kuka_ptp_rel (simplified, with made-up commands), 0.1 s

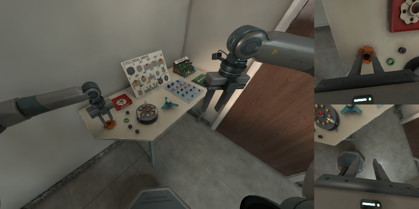R joints 106 56 -84 130 -71 98 -104, 439 -263 1008, 0 0 -100, 0 -100 0, 50. L joints 78 51 -87 111 80 -86 100, 558 279 784, 0 0 -100, 64 -77 0, 33. Torso joints 617. Base. Camera 137 -5 1346, 71 -5 -70, -7 -100 0

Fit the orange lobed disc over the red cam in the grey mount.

L: PTP_REL {A1 0.54, A2 0.03, A3 0.36, A4 0.25, A5 0.59, A6 -0.64, A7 0.14}
L: GRIP(22.8)
